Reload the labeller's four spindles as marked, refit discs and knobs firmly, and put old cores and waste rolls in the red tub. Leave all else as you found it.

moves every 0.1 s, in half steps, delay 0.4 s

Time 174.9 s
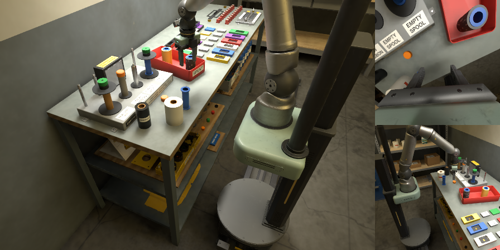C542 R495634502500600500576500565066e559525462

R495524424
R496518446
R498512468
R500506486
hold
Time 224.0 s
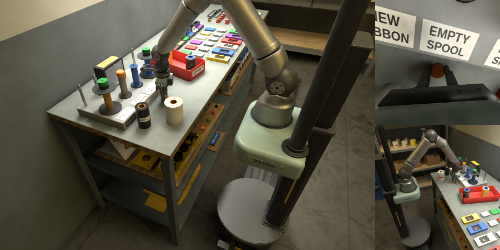C542 R467668488500600500511500599034e525542467

R469408515
R461414518
R447426524
R433438530
R420458535
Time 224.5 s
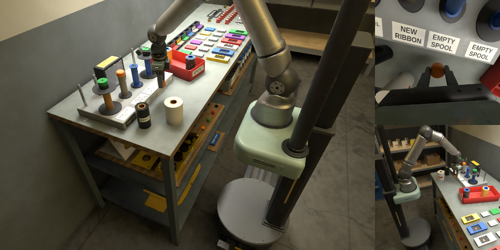C542 R464645489500600500511500599034e534535463

R418474538
R420490538
R432502532
R451508523
R471506514
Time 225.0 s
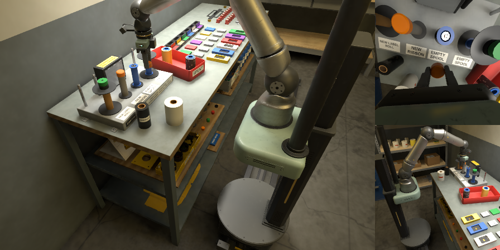C542 R446628497500600499511501599034e525543467

R486502506
hold
hold
R501508501
R501516501501502499500
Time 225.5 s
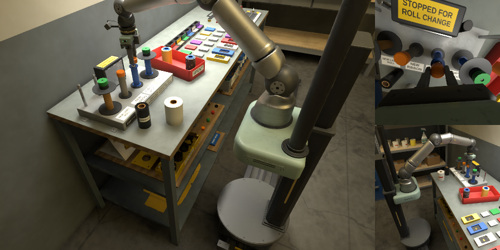C542 R433628504500600499511501599034e515553471

R501522501
R500522500
R500524500
R500520500
R501526501
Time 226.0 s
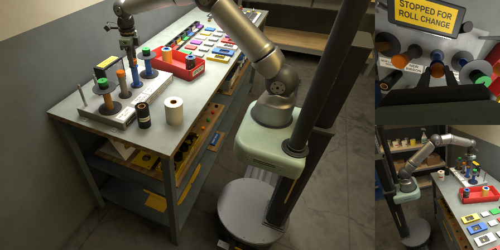C542 R433631504500600500512500599034e514553471

R501532501
R501534501
R501532501
R501522501
R501512501
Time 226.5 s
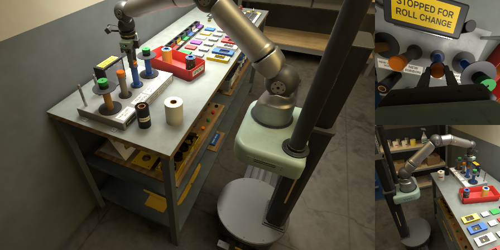C542 R432633504499600500512500599034e514554471

R501502501
R501496501
R501494501
hold
hold
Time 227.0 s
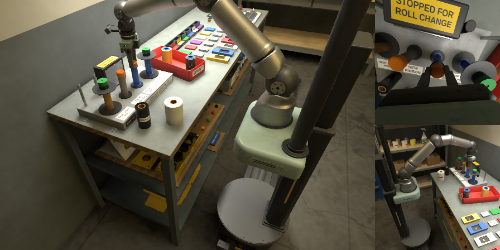C542 R433633504500600500512500599034e514554471

R500500500
hold
hold
hold
R500500500500500500518
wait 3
R500494500
R501480501
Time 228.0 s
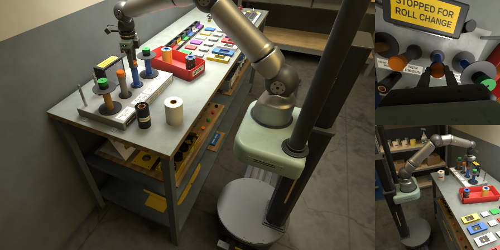C542 R433633504500600500512499599052e514554471

R500460497
R495442490
R489436479500500500506
R480444460
R474464440
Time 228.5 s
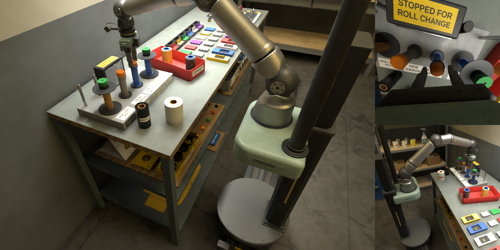C542 R432626503500600500512500599052e515553470

R467494427
R468522429
R474546443
R483558462
R492558485
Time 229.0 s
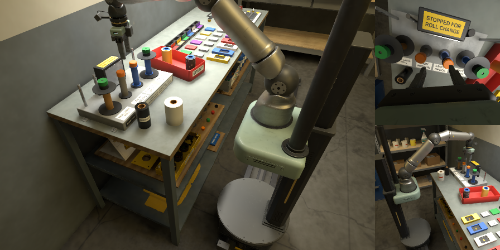C542 R427617491500600500512500599058e513552464

R497546497
R500530500
R500518500
hold
R500502500
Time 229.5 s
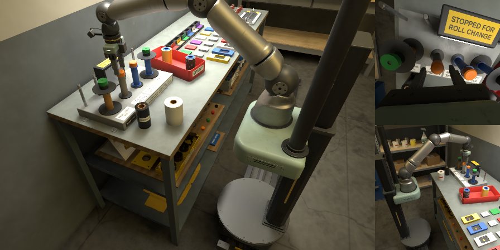C542 R423630482500600500512500599058e509555461

R500500500500498500466
hold
hold
hold
hold
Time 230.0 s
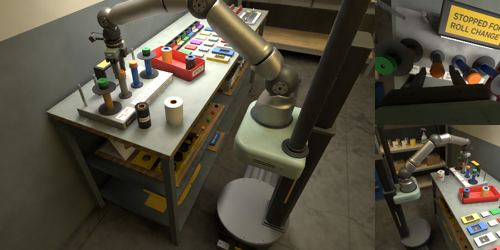C542 R423633482500600500511500599040e509556462

hold
R500494500
R500486500
R500478500
R500470500
R500484500
R500488500
R500492500
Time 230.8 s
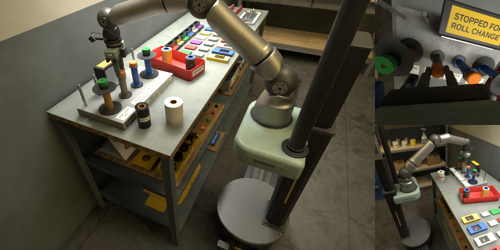C542 R423630482500600500511500599034e509555461

hold
R500500500
hold
R501498499
R504488498
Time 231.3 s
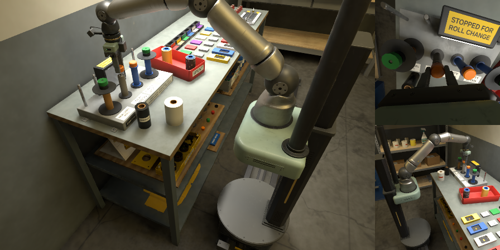C542 R423627482500600500511500599034e509555461

R513474498
R535466495
R561472491
R582492486
R590516486
R587540486
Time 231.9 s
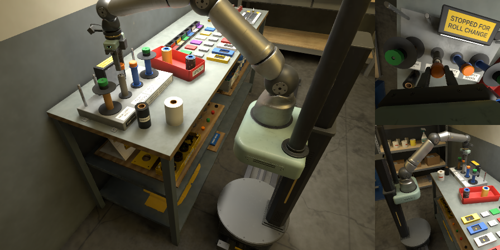C542 R426623482500600500511500599034e513550460

R579560486
R565576490
R554584493
R541590495
R531594493
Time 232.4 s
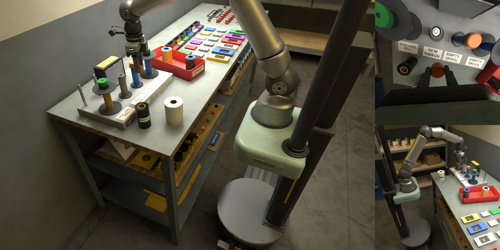C542 R449629478500600500511500599034e530536457

R521598495
R513596498
R506580500
R503562500
R501542499
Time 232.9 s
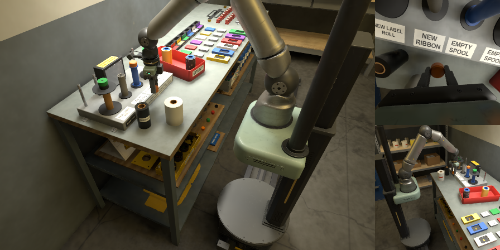C542 R460657476501600500511500599034e527538459

R500526500
hold
hold
hold
R500500500500502500518
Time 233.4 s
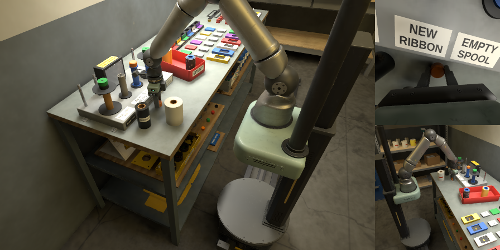C542 R461670476500600500511500599034e520545461

hold
hold
hold
R500492500
R500476500
R497450500
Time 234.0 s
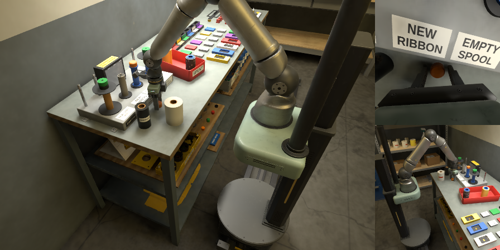C542 R461670476500600500512500599052e519545461

R493420502
R486402503500500500497
R477398503
R462402505
R448408509
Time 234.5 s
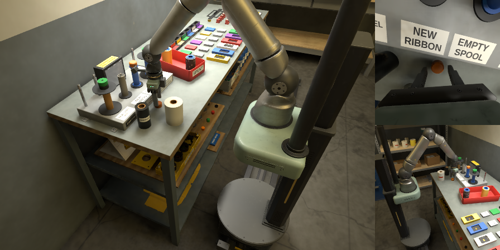C542 R460660476500600500512500599052e525540459

R435416510
R423428512
R413448514
R404472517
R411500515
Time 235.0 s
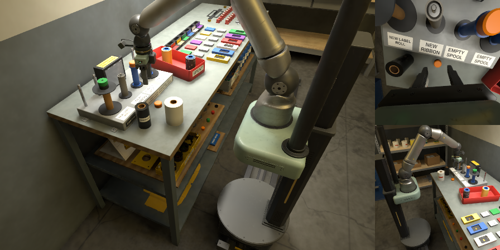C542 R448633478500600500512500599049e528537458

R428532512
R455556507
R480570503
R494560500
R500542500
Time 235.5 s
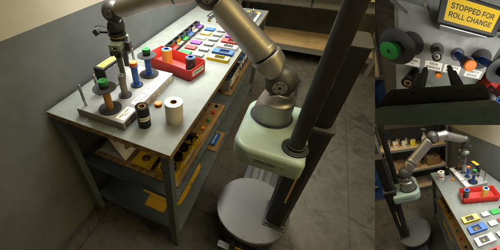C542 R425628482501600500512500599049e511552461

R500522500
R500508500
hold
hold
R500500500500500500477
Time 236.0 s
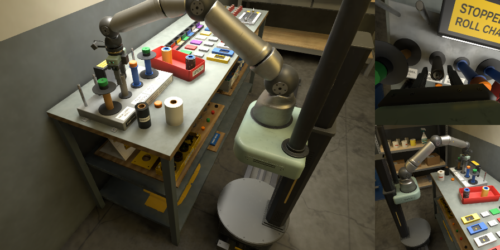C542 R423641482500600500512500599049e507558462

hold
hold
hold
hold
R500500500500500500496
hold
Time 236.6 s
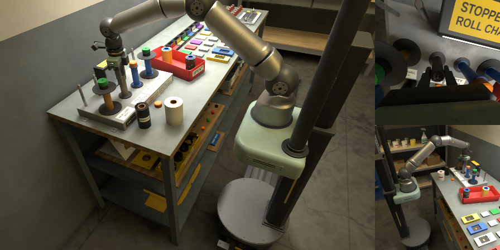C542 R423641482500600500512500599030e507558462

hold
R500482500
R500462500
R500432500
R500406500
R500392500
R501394501
R510402512
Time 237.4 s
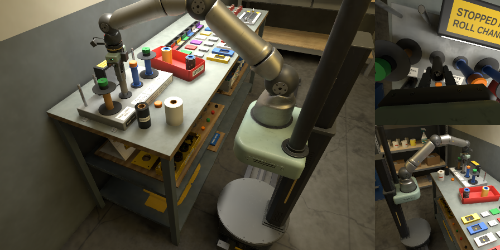C542 R423633482500600500512500599029e509556461

R523416528
R544440552
R560462570
R569482581
R570498583
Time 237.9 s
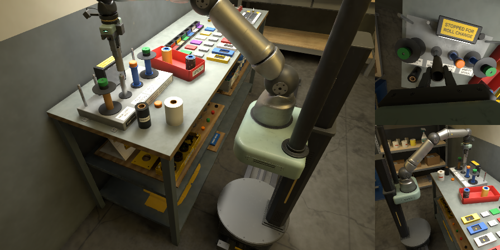C542 R425606485500600501512499599029e512551461

R569510581
R569516581
R569524581
R570528580
R567534580
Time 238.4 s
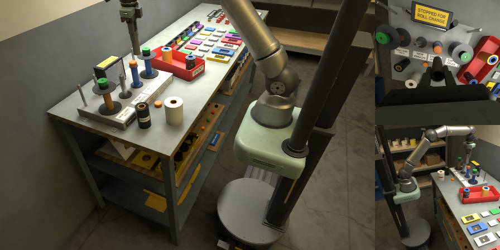C542 R443602506500600500512500599029e525542468

R566538579
R565542577
R564546575
R562554572
R559560569
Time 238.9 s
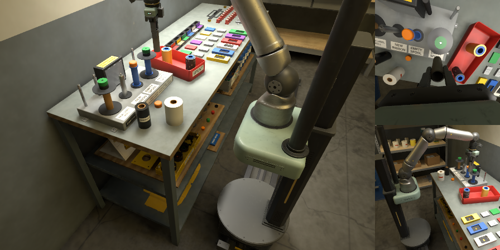C542 R462610529500600500512500599029e534539475

R554568565
R550576558
R540586546
R528592532
R513586518
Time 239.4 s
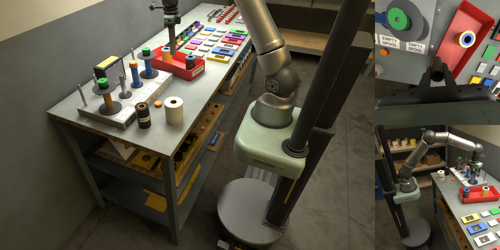C542 R479626548500600500512500599029e539542485

R503572506
R500548500
R501528499
R500512500
hold
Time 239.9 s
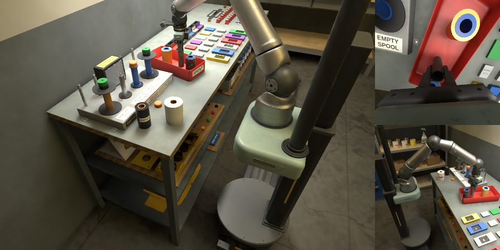C542 R486649556500600500512500599029e537550493

R500500500
hold
R500500500500500500518
hold
hold
hold
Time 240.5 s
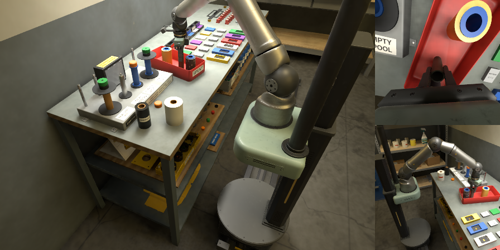C542 R486653556500600501512499599029e536551494

R500496500
R500482500
R500464500
R498442493
R494424483500500500533
R486428457
